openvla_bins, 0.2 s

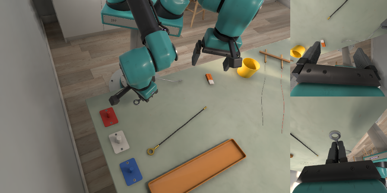R -3 -7 646, 11 39 91, -70 -62 35, 5. L 212 -113 581, -10 58 81, -99 -17 0, 94. Camera 596, 10 -58 -81

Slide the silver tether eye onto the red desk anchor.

96 136 117 127 134 139 0 128 128 128 128 128 128 255
